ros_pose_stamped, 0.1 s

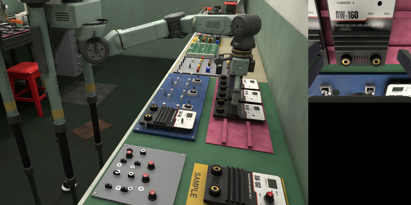R 793 -57 874, -1 -1 -100, 0 -100 1, 120. Base. Camera 735 -927 1264, -24 86 -45, 96 26 0
pose: {position: {x: 0.7927, y: -0.0573, z: 0.8736}, orientation: {x: 1.000, y: -0.002, z: -0.004, w: 0.003}}
gripper: {position: 0.1200}
base: {forward: 0.0000, left: 0.0000, turn_left: 0.000}

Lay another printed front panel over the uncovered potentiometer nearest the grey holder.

pose: {position: {x: 0.7969, y: -0.0566, z: 0.8609}, orientation: {x: 1.000, y: -0.002, z: 0.000, w: 0.002}}
base: {forward: -0.0002, left: 0.0000, turn_left: 0.000}
